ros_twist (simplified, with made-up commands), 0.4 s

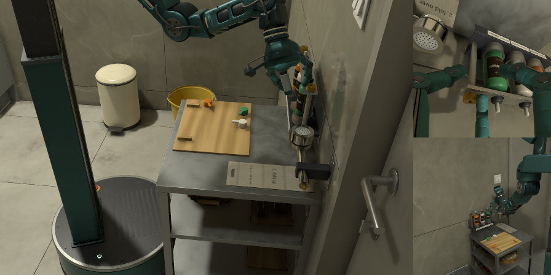R 530 -390 223, 43 3 -90, 39 89 21, 50, tips 0 -33 153, 29 17 152, -29 16 153. Base. Camera 52 -1251 773, 21 77 -60, 97 -26 1

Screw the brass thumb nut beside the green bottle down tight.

twist: {linear: {x: 0.012, y: -0.010, z: 0.065}, angular: {x: -0.62, y: 0.17, z: 0.46}}
gripper: {position: 0.041}
thumb: {thumb_x: 0.000, thumb_y: 0.007, thumb_z: -0.001}
index: {index_x: -0.004, index_y: -0.004, index_z: 0.000}
middle: {middle_x: 0.004, middle_y: 0.001, middle_z: -0.001}
cmd_vel: {linear: {x: 0.001, y: 0.000}, angular: {z: 0.002}}
